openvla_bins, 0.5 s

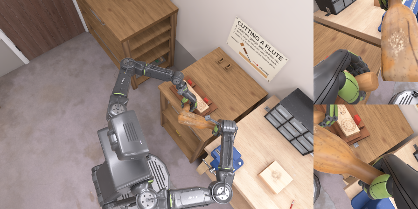R 326 161 1286, -22 64 73, 43 -61 66, 0, tips 14 47 121, 21 45 124, 5 43 121, -13 47 122, -27 48 108. L 188 33 1406, -17 81 57, -98 -17 -5, 28, tips -8 -22 120, 21 -63 123, 4 -68 125, -12 -72 122, -27 -68 109. Base. Camera 2278, -2 -42 -91

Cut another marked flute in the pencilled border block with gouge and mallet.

118 147 101 126 110 112 0 128 128 128 128 128 129 128 128 128 128 128 128 128 128 128 128 129 127 128 128 128 39 129 128 128 127 129 128 128 128 128 127 129 128 127 127 128 128 128 128
